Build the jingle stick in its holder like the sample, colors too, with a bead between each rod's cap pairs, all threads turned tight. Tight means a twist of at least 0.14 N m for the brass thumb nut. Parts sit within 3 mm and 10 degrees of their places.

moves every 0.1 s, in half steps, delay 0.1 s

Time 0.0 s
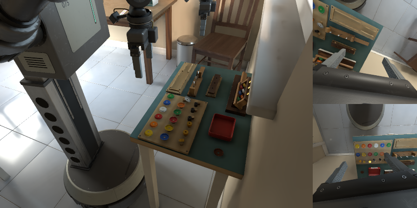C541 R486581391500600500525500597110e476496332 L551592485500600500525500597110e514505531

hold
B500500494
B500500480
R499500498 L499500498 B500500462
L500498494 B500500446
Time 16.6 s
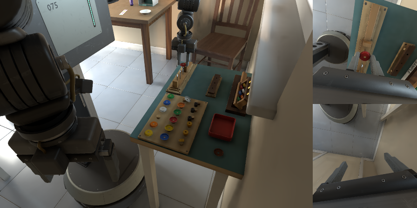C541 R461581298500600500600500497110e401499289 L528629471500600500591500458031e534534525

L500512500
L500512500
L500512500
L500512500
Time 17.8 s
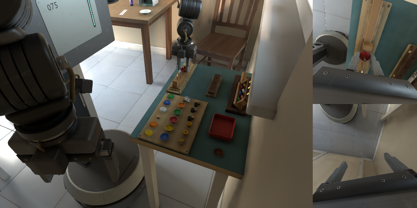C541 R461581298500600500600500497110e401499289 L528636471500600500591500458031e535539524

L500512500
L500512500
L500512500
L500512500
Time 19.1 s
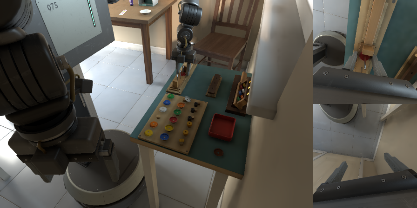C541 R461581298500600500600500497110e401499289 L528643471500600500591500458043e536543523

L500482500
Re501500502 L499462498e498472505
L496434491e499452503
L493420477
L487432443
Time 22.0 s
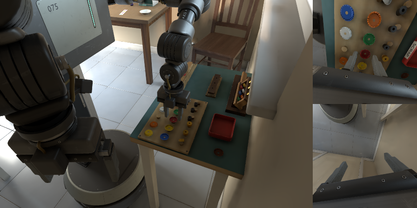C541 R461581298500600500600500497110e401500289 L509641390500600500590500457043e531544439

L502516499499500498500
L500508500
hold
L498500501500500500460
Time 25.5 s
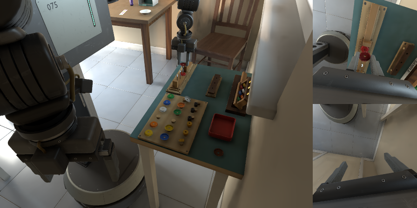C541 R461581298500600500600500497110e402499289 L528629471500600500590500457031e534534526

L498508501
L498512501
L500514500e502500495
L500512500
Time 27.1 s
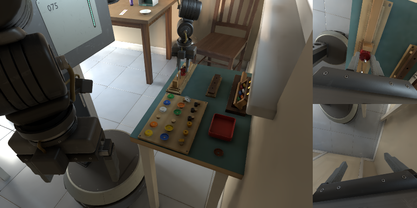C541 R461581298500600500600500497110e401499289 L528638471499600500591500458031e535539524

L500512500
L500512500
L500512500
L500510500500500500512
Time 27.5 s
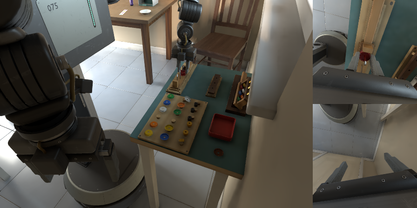C541 R461581298500600500600500497110e401499289 L528640471499600500591500458031e536541523

hold
hold
hold
hold
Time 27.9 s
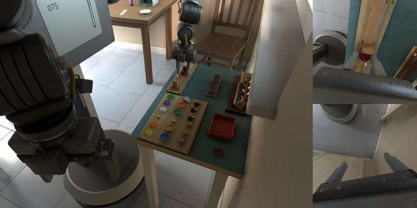C541 R461581298500600500600500497110e401499289 L528641471499600500591500458043e536541523

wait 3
L500486500
L500468500
L499442492
L501428480500502500497
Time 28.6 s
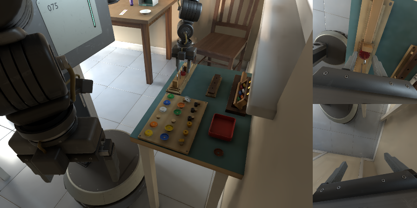C541 R461581298500600500600500497110e401499289 L528636471499600500591500458043e535538524

L505436456500510500500
L510458430500518500496e523462431
L512482408500526500500
L515494392500530500497
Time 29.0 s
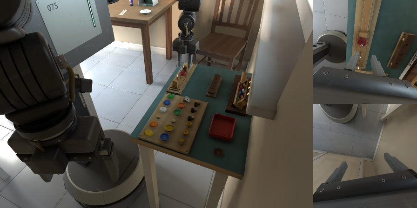C541 R461581298500600500600500497110e401499289 L530626459500600499586500449037e539531513

L512504389500530500500
L512506389500530500497
L514508390499528498500
L514508390499528498496e505500389
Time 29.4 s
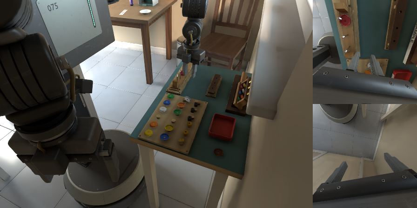C541 R461581298500600500600500497110e401499289 L532627437500600500574500433031e543531491

L513512393500530500500e499502389
L513518397500532500500e495510397
L512530412500526500500e493522413
L509540428497516499500e491530431
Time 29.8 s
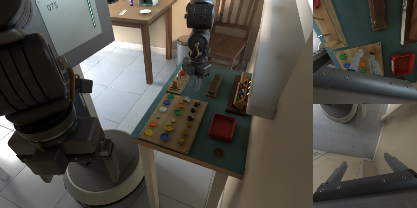C541 R461581298500600500600500497110e401499289 L534631417500600501560501420027e542533471

L505542457e495530457
L502538482
L501524497
hold
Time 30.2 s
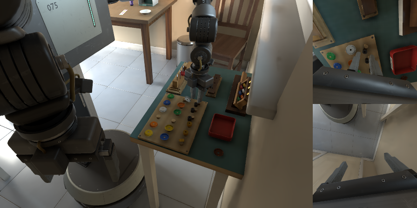C541 R461581298500600500600500497110e401499289 L535638412500600500557500418027e541538464

hold
hold
L500510500
L500522500
L498530501
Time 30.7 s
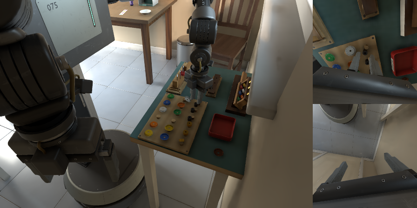C541 R461581298500600500600500497110e401499289 L535639412500600499557499418027e541540464

L497528499
L499518498
hold
hold
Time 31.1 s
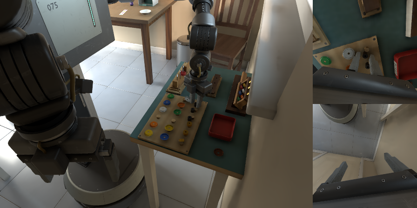C541 R461581298500600500600500497110e401499289 L535644412500600499557500418027e541543464

L500500500500500500473
hold
hold
hold
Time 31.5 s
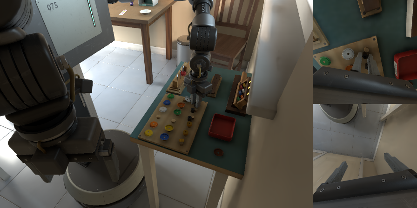C541 R461581298500600500600500497110e401499289 L535644412500600499558500418014e541543464

hold
hold
L500482500
L499464503
L499434509
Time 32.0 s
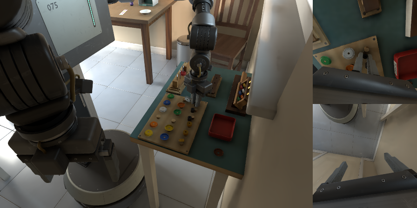C541 R461581298500600500600500497110e401499289 L535641412500600499557499418014e541541464

L496418523
L494422552502490499500e504442552
L489444579503480501500e506452579
L487466601501472502500
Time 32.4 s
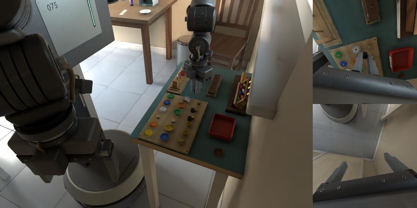C541 R461581297500600500600500497110e401499289 L534627420501600500562499422014e542530474

L487480612501468502500
L486488616500468500500
L485492619500468500500
L484492617501470502500
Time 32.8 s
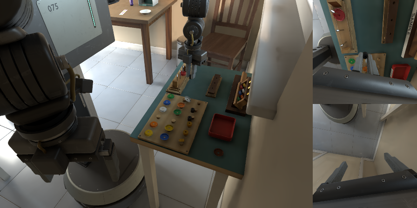C541 R461581298500600500600500497110e401499289 L531624442501600499577499437014e542529496

L485494619501470502500e475498621
L485500613501468502500
L486506604500470500500
L488514577502478499500
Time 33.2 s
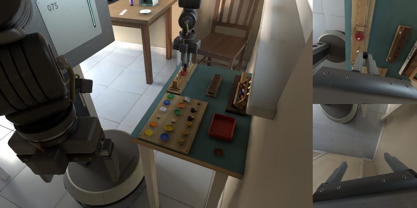C541 R461581298500600500600500497110e401499289 L529624464500600499589500454014e536530519

L494520547
L497516520
hold
hold
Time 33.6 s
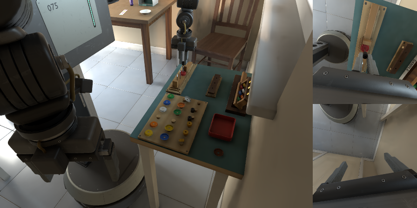C541 R461581298500600500600500497110e401499289 L528627470500600500591500458014e534533525

hold
hold
L500502500
L500504500
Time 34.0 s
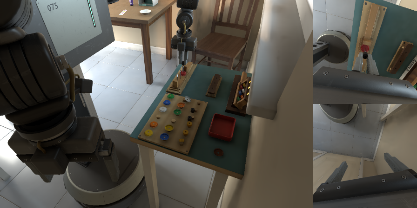C541 R461581298500600500600500497110e401499289 L528627470500600500591500458014e534533525

L500508500
L500510500
L500512500
L500512500
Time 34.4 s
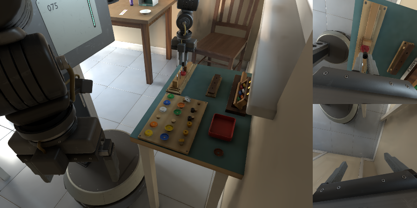C541 R461581298500600500600500497110e401499289 L528629470500600500591500458014e535534525

L500512500
L500512500
L500512500
L498512501
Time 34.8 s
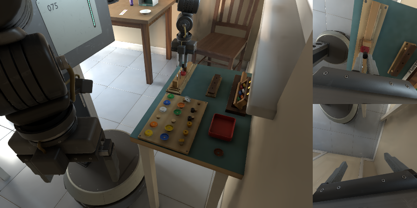C541 R461581298500600500600500497110e401499289 L528631470500600500591500458014e535535524

L500512500
L500512500
L500512500
L498512501
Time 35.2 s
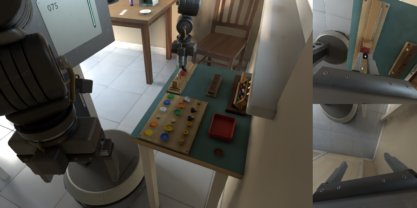C541 R461581298500600500600500497110e401499289 L528633470500600500591500458014e535537524

L500512500
L500512500
L500512500
L500512500
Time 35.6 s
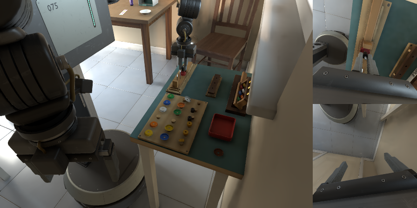C541 R461581298500600500600500497110e401499289 L528636470500600500591500458014e535539523

L500512500
L500512500
L500512500
L500510500498500501513
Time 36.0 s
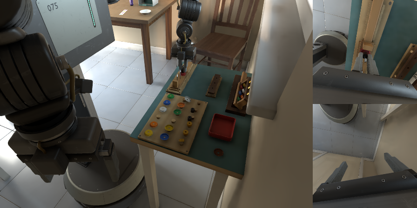C541 R461581298500600500600500497110e401499289 L528638470500600500591500458014e536540523

hold
hold
L500500500
hold
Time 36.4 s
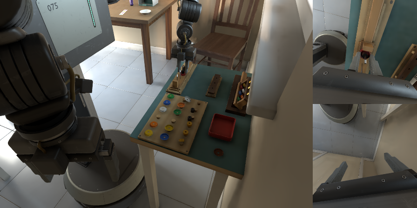C541 R461581298500600500600500497110e401499289 L528639470500600499591500458027e535541524

hold
L500484500e500482496
L499466498e499472498
L492444484
L483436466500500500503
L470448437
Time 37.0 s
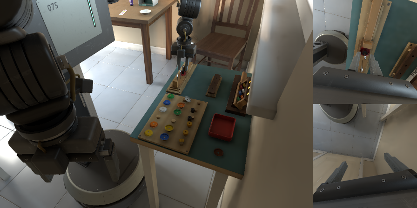C541 R461581298500600500600500497110e401499289 L527633469500600499591500458027e535536523

L461470412503500501504
L452492396
L454502394e527490357
L452508394
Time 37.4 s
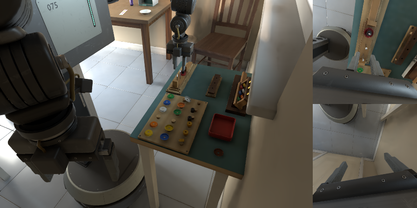C541 R461581298500600500600500497110e401499289 L521626455500600500591500458031e541532505

L452508394498500501504
L452508394
L452508396
L452508396
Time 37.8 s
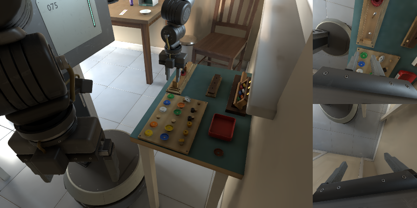C541 R461581298500600500600500497110e401499289 L510628432500600500591500458035e542532472

L452508396500502500503e473506378
L452508394e465502379
L452508394
L452508394
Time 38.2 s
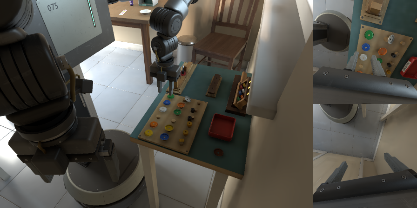C541 R461581298500600500600500497110e401499289 L502630414500600501590501457038e538533454

L452510396497500499504
L453510398
L453512398500500500500
L457518403500500500500
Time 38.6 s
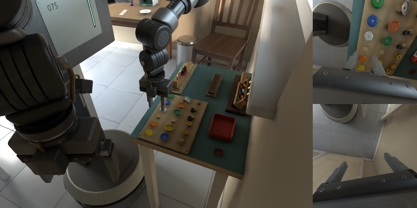C541 R461581298500600500600500497110e401499289 L491632391500600500590500457042e526537430

L462524416e445516429
L474530442e460520451
L485528465
L494520485
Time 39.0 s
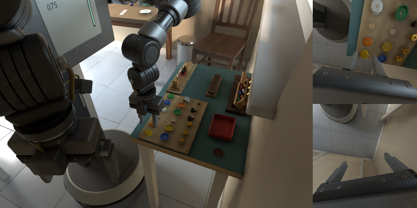C541 R461581297500600500600500497110e402499289 L485636377500600501590500457042e518540421

hold
hold
hold
L501512502
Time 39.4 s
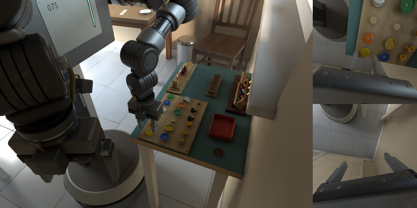C541 R461581298500600500600500497110e401499289 L484638375500600500590500457042e516542419

L501524502
L501534502
L500532500
L500522500
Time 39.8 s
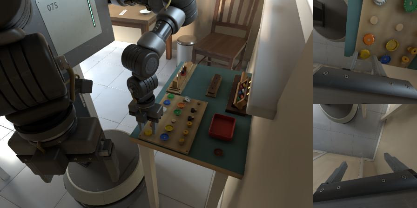C541 R461581298500600500600500497110e401499289 L484643376500600500590500457042e516546419

hold
hold
L500500500500500500460
L500500500500500500460
L500500500500500500460
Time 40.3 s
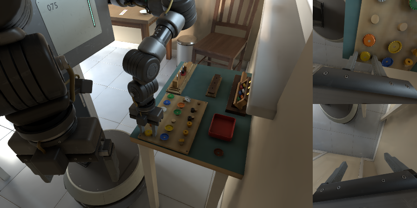C541 R461581298500600500600500497110e401499289 L484645375500600500590500457042e516547419

L498498501500500500462
hold
L500500500
hold
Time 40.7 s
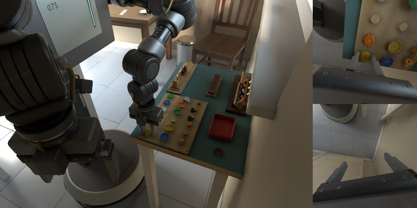C541 R461581298500600500600500497110e401499289 L484645375500600500590500457031e516547419

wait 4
L501482502
L504464509
L515446533
L527440560e548448553
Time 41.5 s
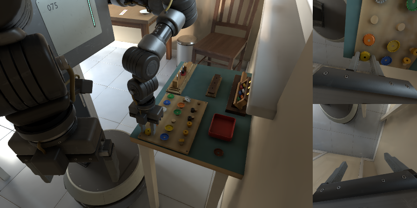C541 R461581297500600500600500497110e401499289 L485641376500600500590500457031e518543421

L539450586e560454574
L545466603e560464584
L548480610
L551486613
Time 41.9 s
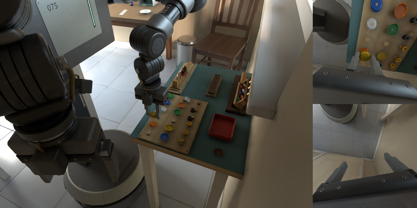C541 R461581298500600500600500497110e401499289 L491633390500600500590500457031e527537432

L550490611
L551492613
L550492611e540486617
L551490613e531486623
